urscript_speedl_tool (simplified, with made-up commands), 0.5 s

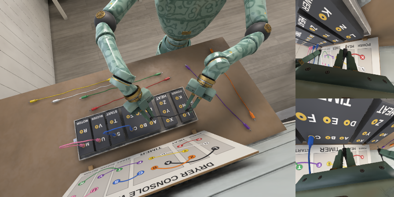R -2 589 147, 45 76 -47, 73 -1 69, 13. L 168 588 184, -42 63 -65, 84 1 -54, 12. Base. Camera 1534, -2 93 37, 100 2 0

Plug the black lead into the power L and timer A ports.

right: speedl(in_tool([0.018, -0.005, 0.032, 0.01, -0.10, 0.01]), a=5)
right: rq_move(254)
left: speedl(in_tool([0.023, 0.006, 0.026, 0.00, -0.09, 0.00]), a=5)
left: rq_move(255)
set_base([0.000, 0.000, 0.000])
